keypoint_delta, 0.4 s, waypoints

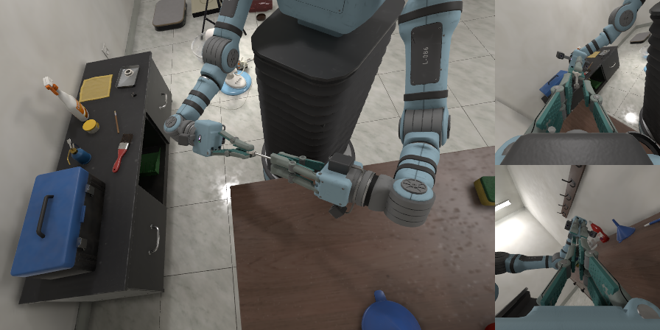R -68 496 303, 84 -22 -50, -23 68 -70, 4. L 13 474 256, -84 22 50, 55 42 73, 18. Camera 661, -11 88 47, 99 13 0

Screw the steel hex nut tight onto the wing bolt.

R500500500499503497501497503 L499498500496470505507532497
